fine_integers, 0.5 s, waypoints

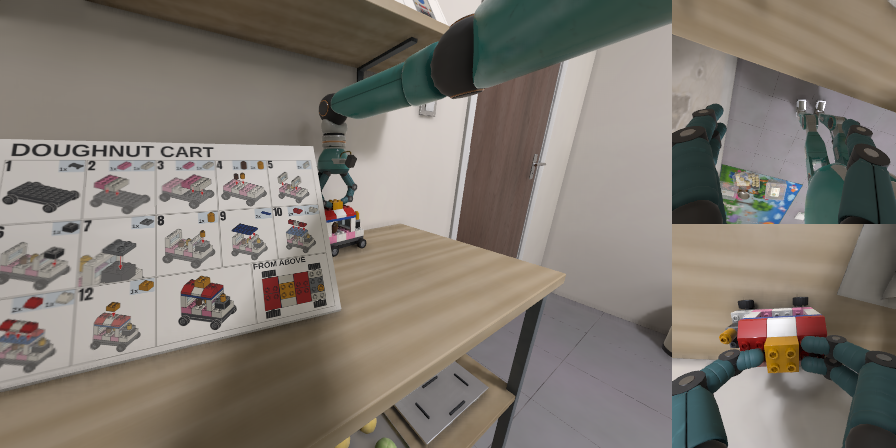R 589 -493 121, -1 0 -100, 17 99 0, 36, tips 0 -29 128, 12 25 130, -12 25 130. L 366 292 222, 1 1 -100, 0 -100 -1, 126, tips 0 75 145, 12 -74 147, -12 -74 147. Base. Head -46 15. Camera 170 -67 237, 67 -69 -27, -72 -70 0
58883,-49281,12081,-2615,-31223,-10,3615,0,-2861,12845,1151,2463,13012,-1151,2464,12997,36577,29209,22190,-31361,-51,-137,12610,0,7514,14544,1151,-7405,14655,-1152,-7405,14655,0,0,0,-8009,2684

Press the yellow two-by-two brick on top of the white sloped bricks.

58886,-49272,13412,-2617,-31225,-14,3995,0,-2861,12945,1152,2787,13006,-1151,2749,13098,36566,29225,22177,-31363,-52,-129,12610,0,7514,14544,1151,-7405,14655,-1152,-7405,14655,-2,3,0,-7994,2686
